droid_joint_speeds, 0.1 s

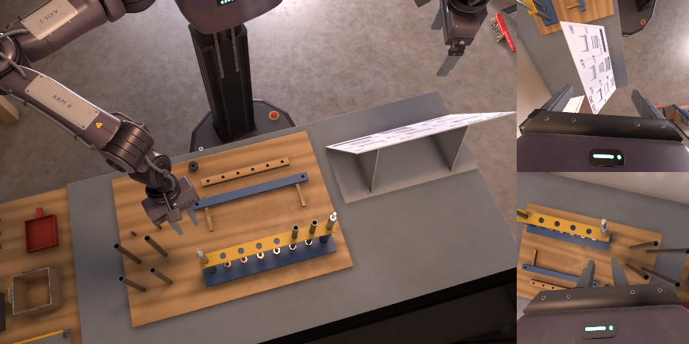R joints 107 75 -118 112 -60 -10 -62, 496 -339 253, 34 4 -94, 11 -99 0, 30. L joints 156 40 -147 103 -76 43 -167, 464 298 475, 0 0 -100, -86 50 0, 110. Torso joints 863. Base. Camera 831 -284 1216, -36 15 -92, 45 89 -3

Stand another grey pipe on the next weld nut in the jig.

[-0.02, 0.58, 0.05, -0.18, 0.00, 0.14, -0.74, 0.72, 0.00, 0.00, 0.00, 0.00, 0.00, 0.00, 0.00, 0.00, 0.000, 0.000, 0.000, 0.00]
